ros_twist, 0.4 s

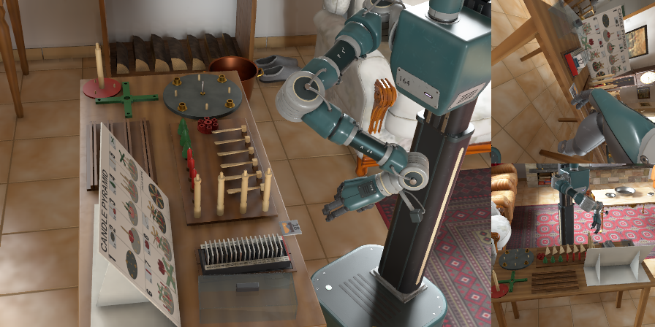R 305 37 48, -9 -47 -88, 96 -28 5, 76, tips 15 2 124, 24 94 126, 6 92 125, -10 40 66, -22 39 60. Base. Camera 1256 806 1155, -49 -61 -63, -80 59 5

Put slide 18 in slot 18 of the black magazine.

twist: {linear: {x: 0.021, y: -0.011, z: 0.003}, angular: {x: -0.63, y: 0.46, z: 0.87}}
gripper: {position: 0.040}
thumb: {thumb_x: 0.000, thumb_y: 0.038, thumb_z: 0.001}
index: {index_x: 0.000, index_y: -0.037, index_z: 0.001}
middle: {middle_x: 0.000, middle_y: -0.039, middle_z: 0.000}
ring: {ring_x: 0.000, ring_y: 0.000, ring_z: 0.000}
little: {little_x: 0.000, little_y: 0.000, little_z: 0.000}
cmd_vel: {linear: {x: 0.000, y: 0.000}, angular: {z: 0.000}}
